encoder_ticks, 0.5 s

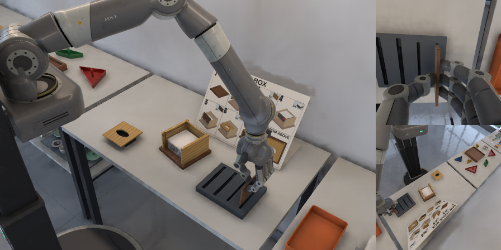R joints 22 71 -30 82 35 42 1, 520 -428 112, 1 -7 -100, 13 -99 7, 0, tips 0 -14 175, 30 8 178, 0 9 177, -30 9 177. Torso joints 927. Base. Camera -181 -874 974, 53 58 -62, 74 -68 0
2293,2850,1704,2981,2445,2531,2056,0,0,-14,175,30,8,178,0,9,177,-30,9,177,927,0,0,2048

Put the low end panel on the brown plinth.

2280,2807,1693,3011,2422,2551,2049,0,0,13,161,30,-7,170,0,-5,171,-30,-4,171,927,0,0,2048
